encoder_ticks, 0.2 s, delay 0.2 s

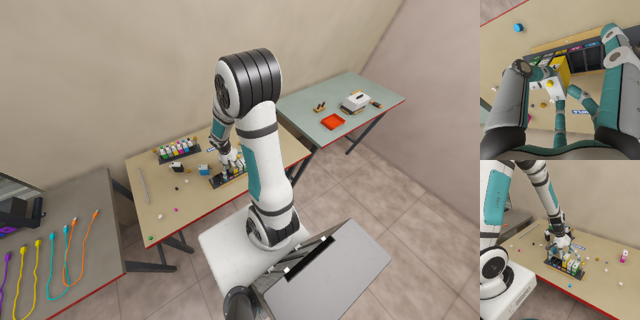R joints 4 22 131 -28 28 3, 452 -83 115, 1 -22 -98, 95 30 -6, 41, tips 0 -30 146, 89 -29 145, 12 17 142, -20 29 147, -90 -29 145. Torso joints 785. Base. Camera 4 148 861, 49 -31 -82, -53 -85 0
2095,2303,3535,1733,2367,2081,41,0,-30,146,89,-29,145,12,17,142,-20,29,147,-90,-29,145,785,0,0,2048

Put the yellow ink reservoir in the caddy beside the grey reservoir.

2094,2349,3531,1689,2328,2131,27,0,-19,141,90,-29,145,12,17,142,-13,12,140,-90,-30,145,785,0,0,2048
